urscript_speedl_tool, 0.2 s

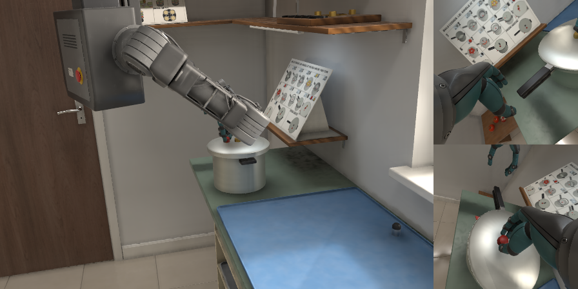R 10 483 1591, 0 100 -1, 35 1 94, 21, tips 14 27 124, 24 63 125, 6 63 125, -10 43 56. L -36 442 1866, 1 100 1, -100 1 -4, 60, tips 15 -9 124, 21 -84 125, 4 -84 125, -12 -85 121. Base. Camera 687, -2 31 95, 100 6 0

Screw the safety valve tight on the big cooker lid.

speedl(in_tool([-0.001, 0.001, 0.000, 0.00, -0.01, -1.77]), a=5) # right
rq_move(181) # right
set_thumb([0.001, -0.014, 0.001]) # right
set_index([0.000, 0.018, 0.001]) # right
set_middle([0.000, 0.017, 0.001]) # right
set_ring([0.000, 0.000, 0.000]) # right
speedl(in_tool([0.000, 0.000, 0.000, 0.00, 0.00, 0.00]), a=5) # left
rq_move(96) # left
set_thumb([0.000, 0.000, 0.000]) # left
set_index([0.000, 0.000, 0.000]) # left
set_middle([0.000, 0.000, 0.000]) # left
set_ring([0.000, 0.000, 0.000]) # left
set_base([0.000, 0.000, 0.00])
